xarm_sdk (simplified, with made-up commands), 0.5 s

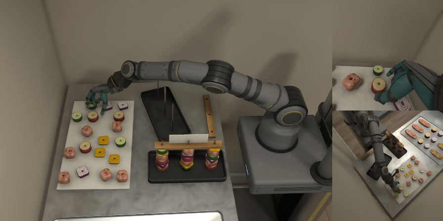R 706 -130 54, 27 42 -87, 84 -54 0, 33, tips 13 8 105, 13 71 105, 5 37 62. Base. Camera 486 774 1055, -3 -66 -75, -100 3 1
arm.set_servo_cartesian([705.5, -129.6, 53.7, -180.0, -29.8, 57.5])
arm.set_gripper_position(353)
arm.move_thumb(12.7, 7.6, 104.6)
arm.move_index(12.6, 70.9, 105.1)
arm.move_middle(5.1, 36.6, 62.4)
base.move(0.0, 0.0, 0.0)

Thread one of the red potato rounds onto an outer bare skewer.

arm.set_servo_cartesian([716.6, -122.2, 25.5, -180.1, -29.9, 57.5])
arm.set_gripper_position(352)
arm.move_thumb(12.7, 8.0, 104.6)
arm.move_index(12.6, 70.4, 105.1)
arm.move_middle(5.1, 36.6, 62.5)
base.move(0.1, -0.1, 0.0)
